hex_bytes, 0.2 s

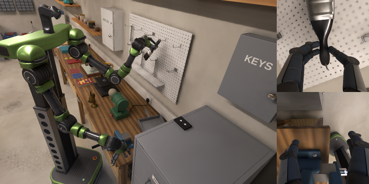R -56 1087 734, 1 100 0, -81 1 -58, 126, tips 0 -75 146, 12 74 147, -12 74 147. L 169 416 1351, 75 39 53, -28 -54 80, 19, tips 0 22 144, 12 -15 146, -12 -14 145. Camera 1151, 4 55 83, 100 -6 0

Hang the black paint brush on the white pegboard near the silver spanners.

8008008008008008000008008008008008008008008008007E67CD8687706F06BDF61800800800800800800800800800
